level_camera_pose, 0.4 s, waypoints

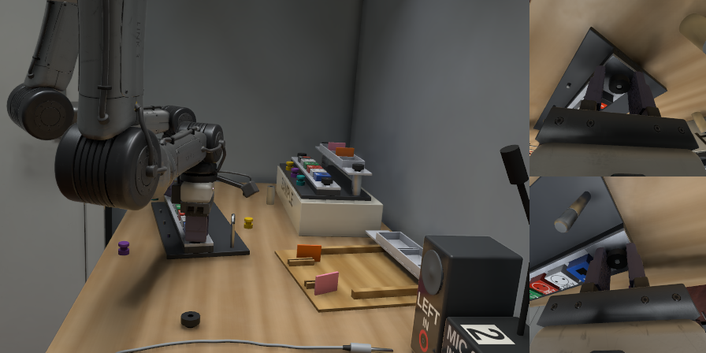R -112 315 929, 0 100 0, 1 0 -100, 25. L -207 314 1242, 0 100 -1, 69 0 72, 34. Camera 362, 1 21 98, 100 -6 0
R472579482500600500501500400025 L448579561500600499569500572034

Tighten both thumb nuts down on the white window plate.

R472578482500600500500500400000 L449579561500600500520500598000
